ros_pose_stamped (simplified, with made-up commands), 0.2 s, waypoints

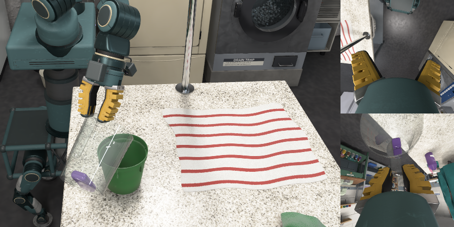R 205 -810 314, -27 -47 -84, 87 -50 -1, 18. L 393 -18 460, 0 0 -100, 0 100 0, 87. Camera 239 -1486 848, 14 77 -62, 99 -13 6
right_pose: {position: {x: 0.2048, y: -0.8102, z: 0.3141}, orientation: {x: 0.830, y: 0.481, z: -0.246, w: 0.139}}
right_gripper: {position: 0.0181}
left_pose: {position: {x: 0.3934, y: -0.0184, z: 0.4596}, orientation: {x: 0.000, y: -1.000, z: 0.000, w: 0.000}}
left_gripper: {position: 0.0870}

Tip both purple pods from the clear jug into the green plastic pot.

right_pose: {position: {x: 0.2035, y: -0.8129, z: 0.3121}, orientation: {x: 0.834, y: 0.464, z: -0.262, w: 0.144}}
right_gripper: {position: 0.0078}
left_pose: {position: {x: 0.3930, y: -0.0181, z: 0.4597}, orientation: {x: 0.000, y: -1.000, z: 0.000, w: 0.000}}
